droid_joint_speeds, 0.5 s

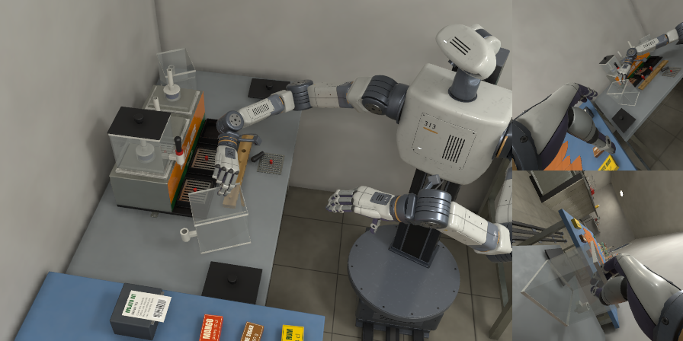R joints -24 58 37 94 114 -52 -85, 487 -540 188, 62 0 -79, 57 69 45, 0, tips 14 39 124, 23 53 124, 4 54 126, -11 43 56, -22 42 51. L joints 84 7 -42 69 97 -82 -30, 573 -88 458, 0 -36 -93, 0 93 -36, 96, tips 15 12 123, 21 -106 124, 4 -106 125, -13 -107 122, -28 -104 102. Torso joints 620. Base. Camera 1433 153 1527, -59 -35 -73, -52 85 1

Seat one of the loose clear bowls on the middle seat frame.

[-0.27, 0.21, -0.17, 0.38, -1.25, 0.86, 1.58, 1.00, 0.000, 0.000, 0.000, 0.000, 0.000, 0.000, 0.000, 0.000, 0.000, 0.000, 0.000, 0.000, 0.000, 0.000, 0.000, 0.00, 0.00, 0.00, 0.00, 0.00, 0.00, 0.00, 0.00, 0.000, 0.000, 0.000, 0.000, 0.000, 0.000, 0.000, 0.000, 0.000, 0.000, 0.000, 0.000, 0.000, 0.000, 0.000, 0.000, 0.000, 0.000, 0.000]
